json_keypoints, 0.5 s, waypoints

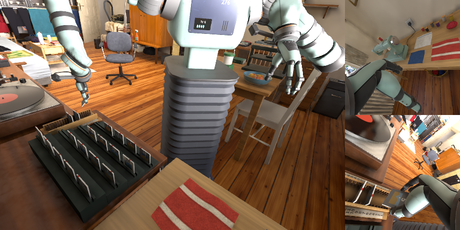R 113 -512 872, 3 6 -100, -95 -30 -5, 30, tips 12 10 105, 13 68 106, 5 38 53. L 389 113 1060, 0 0 -100, -100 0 0, 81, tips 13 10 103, 18 -89 104, 3 -90 105. Base. Camera 807 -256 1217, -84 15 -52, 13 99 7
{"right": {"points": [109.6, -519.9, 991.5, 137.5, -504.8, 873.0, 89.3, -519.8, 870.5], "thumb": [12.4, 9.7, 104.6], "index": [13.2, 67.6, 105.6], "middle": [5.1, 38.0, 52.9]}, "left": {"points": [389.0, 112.9, 1179.9, 338.5, 113.0, 1060.0, 439.1, 113.0, 1059.8], "thumb": [12.7, 10.3, 103.3], "index": [17.8, -89.1, 104.3], "middle": [3.5, -89.6, 105.2]}, "base": [0.0, 0.0, 0.000]}

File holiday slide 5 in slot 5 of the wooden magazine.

{"right": {"points": [103.0, -508.2, 1001.5, 121.1, -528.0, 883.2, 91.1, -509.6, 880.8], "thumb": [13.1, 18.8, 103.8], "index": [14.2, 58.7, 105.0], "middle": [5.1, 38.0, 52.8]}, "left": {"points": [389.1, 113.1, 1179.8, 338.6, 113.0, 1059.9, 439.2, 113.0, 1059.8]}, "base": [0.0, -0.1, 0.000]}
